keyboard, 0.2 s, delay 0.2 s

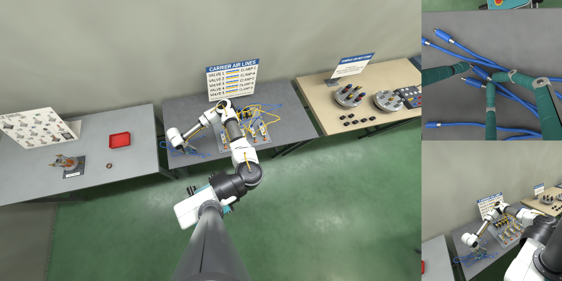R -164 1127 342, 26 96 -7, -93 27 26, 29, tips 0 -47 200, 8 2 200, -8 3 199. Base. Head -28 69. Camera 1141, 0 93 36, 100 0 0

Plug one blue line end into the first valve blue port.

> x1 index -1 2 0 middle 3 2 0
